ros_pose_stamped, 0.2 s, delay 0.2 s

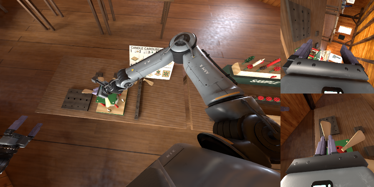R 573 78 293, 55 60 -58, 74 -68 -1, 11. L 601 457 310, 73 -61 -31, 24 -20 95, 94. Base. Head -35 69. Camera 206 -32 873, 30 -21 -93, -57 -82 0
right_pose: {position: {x: 0.5732, y: 0.0775, z: 0.2928}, orientation: {x: -0.814, y: -0.355, z: -0.419, w: 0.189}}
right_gripper: {position: 0.0114}
left_pose: {position: {x: 0.6005, y: 0.4574, z: 0.3098}, orientation: {x: 0.733, y: 0.344, z: 0.248, w: 0.531}}
left_gripper: {position: 0.0936}
base: {forward: 0.0000, left: 0.0000, turn_left: 0.000}
head: {pan: -0.611, tilt: 1.200}

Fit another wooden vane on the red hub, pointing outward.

right_pose: {position: {x: 0.5891, y: 0.0614, z: 0.2827}, orientation: {x: -0.811, y: -0.357, z: -0.421, w: 0.192}}
right_gripper: {position: 0.0001}
base: {forward: 0.0000, left: 0.0001, turn_left: 0.000}
